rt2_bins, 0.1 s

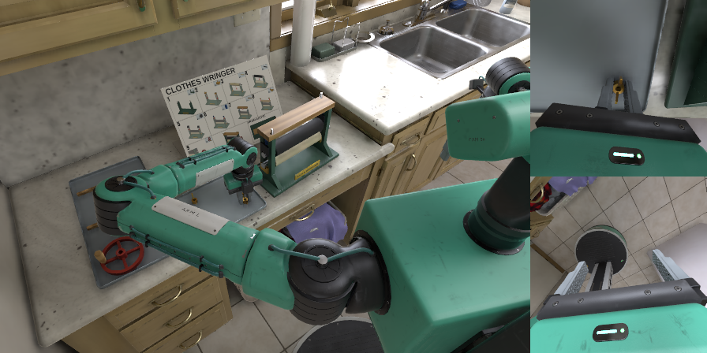R 363 -251 279, 0 0 -100, 0 -100 0, 110. L 539 311 16, 0 0 -100, 22 -97 0, 18. Base. Camera -145 378 856, 67 -13 -73, -20 -98 0

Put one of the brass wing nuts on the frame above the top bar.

0 128 128 128 128 128 128 0 128 128 134 128 128 129 255 128 128 128
